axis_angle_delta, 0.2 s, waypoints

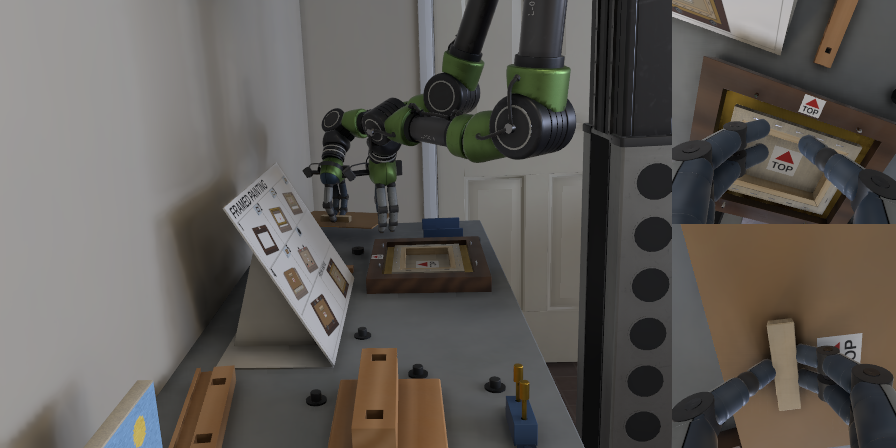R 487 -414 70, 0 -1 -100, -28 -96 1, 13, tips 0 -14 143, 12 16 146, -12 16 146. L 350 -124 120, 0 0 -100, 22 -98 0, 24, tips 0 21 145, 12 -20 147, -12 -20 146. Base. Camera 305 1280 476, 10 -96 -24, -99 -9 -6

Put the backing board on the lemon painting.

right position: -1.8 -3.3 4.0; rotation: 0.02 0.00 -1.00 14.5; gripper: 0.0; thumb: 0.0 2.7 -1.5; index: 0.0 -2.4 -1.1; middle: 0.0 -2.3 -1.0
left position: 0.0 0.0 0.0; gripper: 2.5; thumb: 0.0 0.0 0.0; index: 0.0 0.0 0.0; middle: 0.0 0.0 0.1
base: 0.0 0.0 0.0
